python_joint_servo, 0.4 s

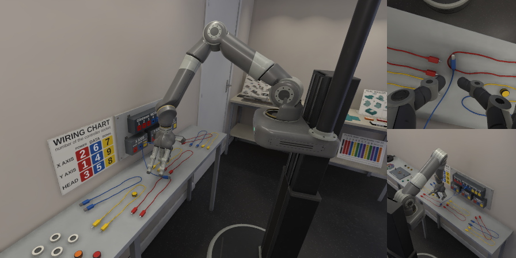R joints 17 55 29 107 -61 36 -49, 570 58 928, 2 -1 -100, 4 100 -1, 20, tips 0 -23 176, 30 125 157, 0 21 178, -30 125 157. Torso joints 950. Base. Camera 250 907 1523, 19 -89 -41, -97 -23 6
arm.servo_j([0.297, 0.962, 0.505, 1.873, -1.071, 0.627, -0.857])
arm.gripper.move(0.020)
arm.move_thumb(0.000, -0.023, 0.176)
arm.move_index(0.030, 0.125, 0.157)
arm.move_middle(0.000, 0.021, 0.178)
arm.move_ring(-0.030, 0.125, 0.157)
torso.move(0.950)
base.move(0.000, 0.000, 0.000)

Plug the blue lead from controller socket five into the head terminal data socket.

arm.servo_j([0.285, 1.040, 0.487, 1.827, -1.092, 0.608, -0.906])
